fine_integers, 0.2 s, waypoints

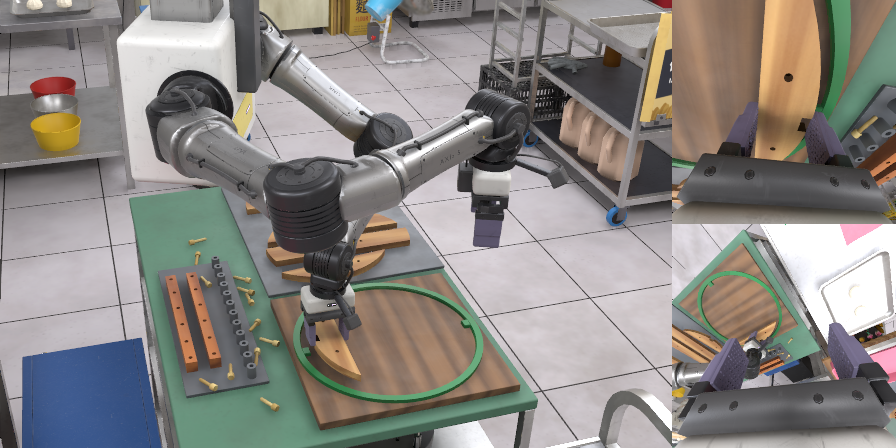R 533 -320 1281, 0 0 -100, 0 -100 0, 94. L 270 -139 904, 0 0 -100, -92 -38 0, 56. Base. Camera 413 -1538 1982, -8 86 -51, 99 10 1
53260,-32030,128121,31408,6,9,9400,27012,-13927,90386,26102,-17459,-54,5605,0,0,0

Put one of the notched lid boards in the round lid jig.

53264,-32024,128124,31409,6,10,9400,25727,-14384,89775,26093,-17461,-62,4608,4,-16,2
